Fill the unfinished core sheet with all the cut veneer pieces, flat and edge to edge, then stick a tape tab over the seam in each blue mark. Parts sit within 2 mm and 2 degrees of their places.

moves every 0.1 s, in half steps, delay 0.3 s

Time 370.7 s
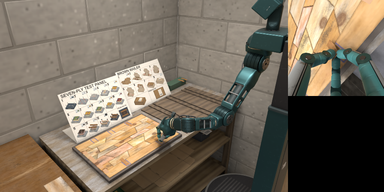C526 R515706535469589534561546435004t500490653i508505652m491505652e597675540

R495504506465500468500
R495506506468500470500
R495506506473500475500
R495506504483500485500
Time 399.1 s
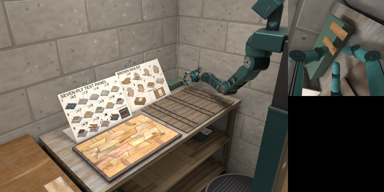C526 R578704732441557558541582460034t500475652i522513653m478513652e633675628

R487504511
R492502507
hold
hold
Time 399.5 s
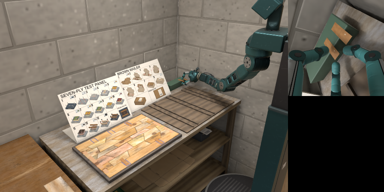C526 R575705734441557557541582460034t500475652i522513653m478513652e631670632

R500502500
Rt500505500i495497500m504497500
Rt500511500i491495500m509495500
Rt500502499i497498499m502499499
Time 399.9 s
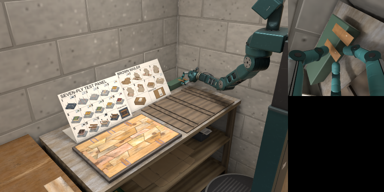C526 R574705735441557557541582460034t500475652i522513653m478513652e631669633

Rt500502499i497498499m503498499
Rt500503500i497498500m503498500
Rt500503501m503498501
Rt500503501m503498501
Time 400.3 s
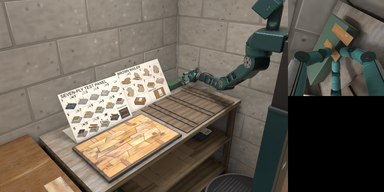C526 R574706735441557557541582460022t500480652i516509652m483510652e630669633

Rt500501500i497499499m502499499
Rt500502499i497498499m502499499
Rt500501500i499500500m501499500
R500498500
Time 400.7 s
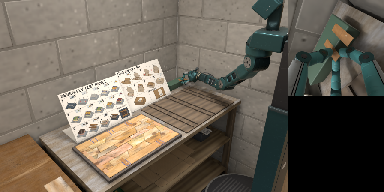C526 R574706735441557557541582460015t500484653i513508653m486508653e630669633

R500492500
R500492500t500505500i497498500m504498500
Rt500502499i498499499m502499499
Rt500502499i497499499m502499499
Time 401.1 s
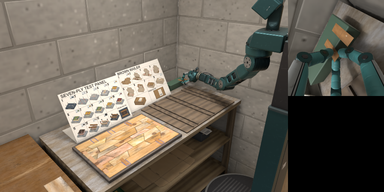C526 R574705735441557557541582460012t500485653i512507652m487507653e631669633

Ri499500500
Rt500502500i499499500m502499500
hold
hold
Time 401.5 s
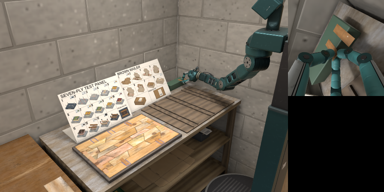C526 R574705735441557557541582460007t500488652i509505652m490506652e631670633

hold
hold
R500498500
R500494500
R500488500
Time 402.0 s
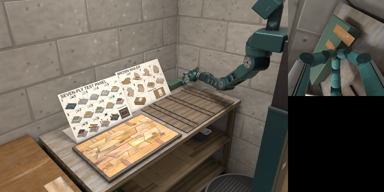C526 R574705735441557557541582460005t500489652i509505652m491505652e631670633

R500480500
R500470500
R505464496
R511462488
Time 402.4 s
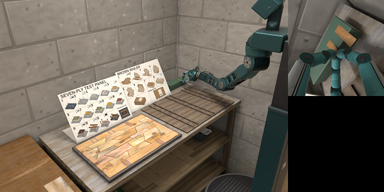C526 R574702735441557557541582460004t500489652i509505652m491505652e631670632

R518466482
R523472478
R519482481
R513490489
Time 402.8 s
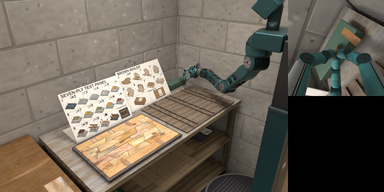C526 R576694733441557557541582460004t500489652i509505652m491505652e632674628

hold
R501500498
hold
hold
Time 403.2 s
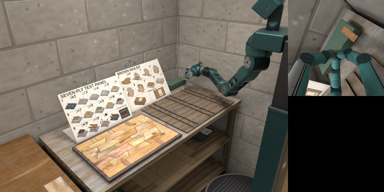C526 R579692730441557557541582460004t500489652i509505652m491505652e634677625

R504486502505502503500
R510470503513508505500
R526452502522518509500
R541440499528528515500
R564438490529536517500
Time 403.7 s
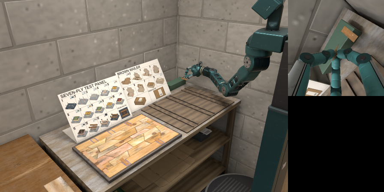C526 R580690730441555560539584462004t500489652i509505652m491505652e634678624

R577446481525542517500
R587464470517544515500
R591480463507544513500
R593490455501542512500
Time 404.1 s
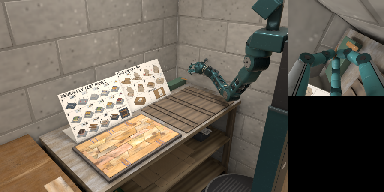C526 R591677730452535580522593472004t500489652i509505652m491505652e637686613

R593496451498540513500
R594502445494540512500
R593508442490540511500
R588524437484538510500
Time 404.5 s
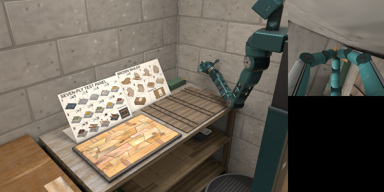C526 R608673723473528592507596473004t500489652i509505652m491505652e639691603

R580538436476534508500
R570554435467528503500
R556564439461522502500
R545572456457516500500
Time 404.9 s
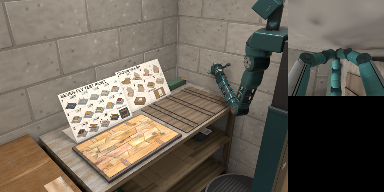C526 R631677709500536593488593464004t500489652i509505652m491505652e642696587

R536570478458512499500
R526552502470508498500
R517528520485506499500
R511512519494504499500i498499499
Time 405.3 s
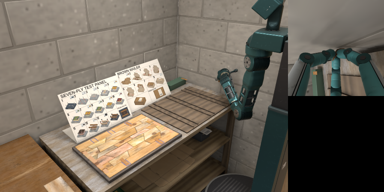C526 R643691697512561578480579442004t500489652i509505652m491505652e644696583

R513506514t500497502m501500499
Rt500498501i499499499
hold
R510506512
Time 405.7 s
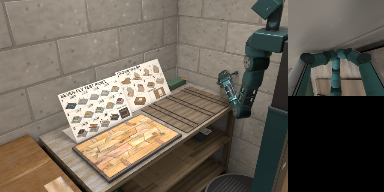C526 R645696698515569571479573434003t500492650i509505652m491505652e643696587

B500500502
B500500508
R510506512 B500500516
B500500524
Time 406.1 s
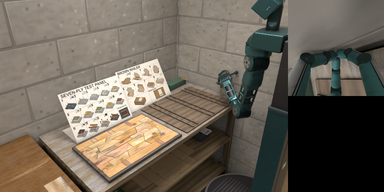C526 R645696698514569571479572434003t500493650i509505652m491505651e643696586

Rt500501500i500499500 B500500531
Rm500500501 B500500537
R496498498 B500500543
Ri500499500m500499500 B500500548
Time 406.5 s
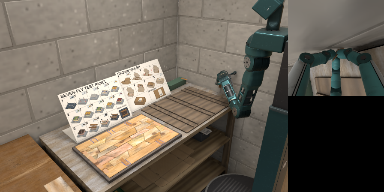C526 R639698699511569571482572433004t500490651i509505651m491505651e641696586

Rm500499500 B500500553
Rm500499500 B500500558
Ri500499500m500499500 B500500563
B500500567
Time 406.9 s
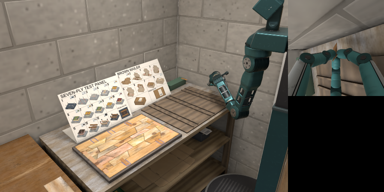C526 R622697696503569572490572432004t500490652i509505652m490505652e638696584

B500500572
R498500499500498500500 B500500574
B500500578
B500500581
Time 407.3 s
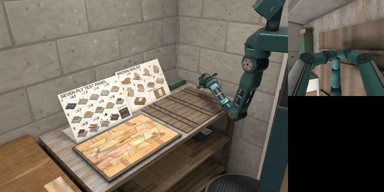C526 R597697686490569572503572431004t500490652i509505652m491505652e633696580

B500500583
B500500583
B500500585
B500500585
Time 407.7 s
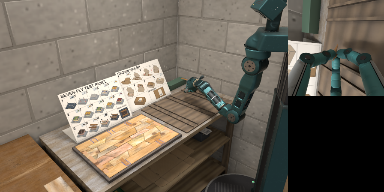C526 R565697666471569566521572434004t500490652i509505652m491505652e628696571

B500500586
B500500586
B500500584
B500500582
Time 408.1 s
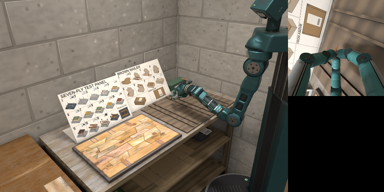C526 R541697638455569557537572442004t500490652i509505652m491505652e625696563

B500500580
B500500578
B500500575
B500500570
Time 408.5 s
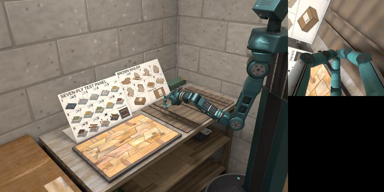C526 R524697606442569544551572453004t500490652i509505652m491505652e625696554

B500500566
B500500561
B500500558
B500500552
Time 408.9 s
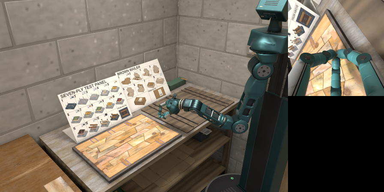C526 R517697575434569530560572465004t500490652i509505652m491505652e626696547

R501500503 B500500546
B500500540
B500500534
B500500528
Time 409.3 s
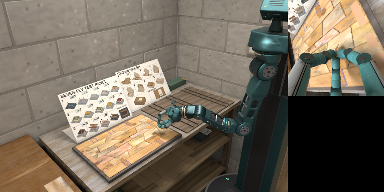C526 R515697554430569520564572475004t500490652i509505652m491505652e628696543

B500500521
B500500515
R499500502500502500500 B500500508
B502500503
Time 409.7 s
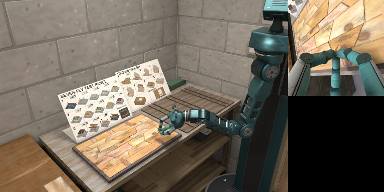C526 R517697538429569512567572482004t500490652i509505652m491505652e630696539

B509500500
B519500499
B530500499
B540500499
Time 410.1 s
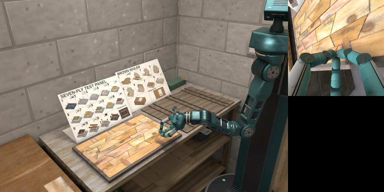C526 R517697534428569511567572483004t500490652i509505652m491505652e629696538

B549500500
B556500500
B561500500
B565500499
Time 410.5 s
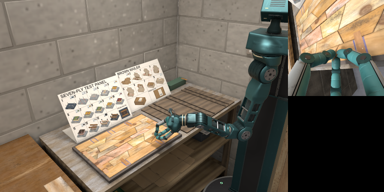C526 R509697526428569511567572483004t500490652i509505652m491505652e621696530

B568500499
R498500499 B567500500
B565500500
B562500500
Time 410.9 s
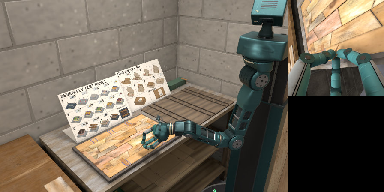C526 R488697505428569511567572483004t500490652i509505652m491505652e598696506

B557500500
B550500500
B542500500
B533500499
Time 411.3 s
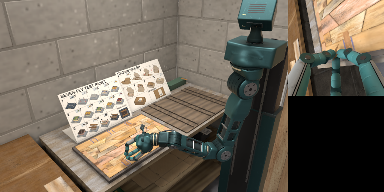C526 R469697485428569511567572483004t500490652i509505652m491505652e580696486

B522500499
B511500500
hold
hold
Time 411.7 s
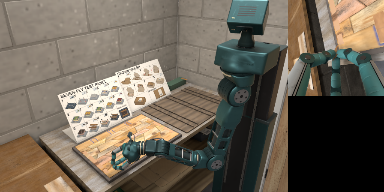C526 R458697473429569511567572483004t500490652i509505652m491505652e571696477

hold
hold
hold
hold
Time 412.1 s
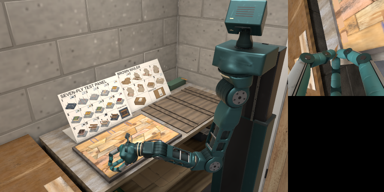C526 R456697472428569511567572483004t500490652i509505652m491505652e569696475

hold
R494494512499502502500
R483490525499506502500
R469490547500512500500
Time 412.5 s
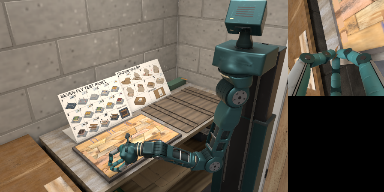C526 R456697472428569511567572483004t500490652i509505652m491505652e569696475

R461490568500516500500
R457492584500520500500
R459492593500522500500
R463492598501522498500
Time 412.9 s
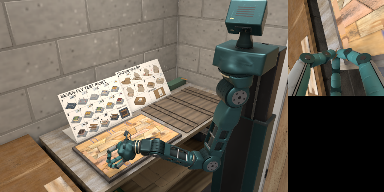C526 R452695479429569515565573478004t500490652i509505652m491505652e563694476

R469494599501520498500
R475494602501520498500
R479494602501520498500
R483494604501520498500
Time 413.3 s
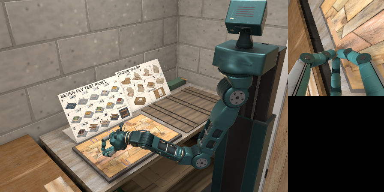C526 R443694500433569526562572468004t500490652i509505652m491505652e553691480

R489496605501520498500
R496496604500520496500
R501498604500520496500
R505500604498520495500
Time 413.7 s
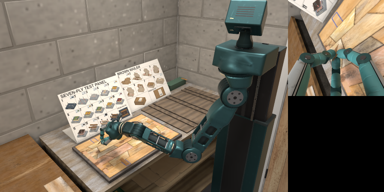C526 R439693520438570534558571461004t500490652i509505652m491505652e547688484

R511502602498520495500
R516506596498518495500
R520514584499516493500
R518518557499512493500
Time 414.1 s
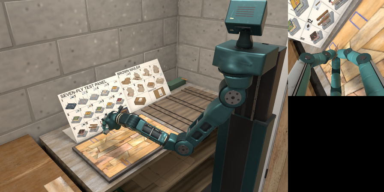C526 R439693545447573543554568451004t500490652i509505652m491505652e539682494

R514520530498506495500
R506514510
hold
hold
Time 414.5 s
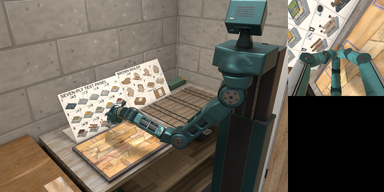C526 R443696561455576547552565444004t500490652i509505652m491505652e537680499

R500498500
R500500500
R500504500
R501510498
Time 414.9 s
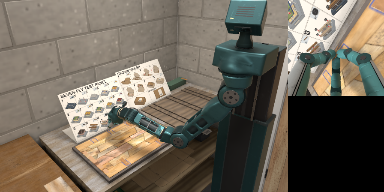C526 R444698562456576547552564444004t500490652i509505652m491505652e537680499

R502514496
R503518495
R507518490497500496500
R511516488496500495500
